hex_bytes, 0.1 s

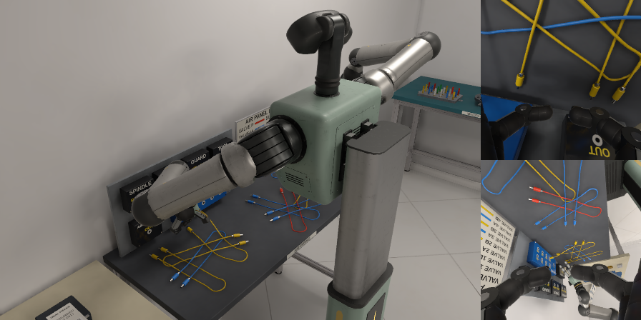R 334 731 1672, -50 82 -29, 49 0 -87, 20, tips 0 -20 129, 23 99 132, 0 18 131, -23 103 129. L -237 990 1317, -26 94 24, -55 6 -83, 17, tips 0 18 129, 23 -99 133, 0 -16 130, -23 -101 131. Base. Camera 1077, -1 47 88, 100 2 0

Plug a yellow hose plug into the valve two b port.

7FF8067FE800800800D6F8008008008008008008008008008008008007F78D488B7EE7CE7F0DD8800800800800800800800800800800800800800800800
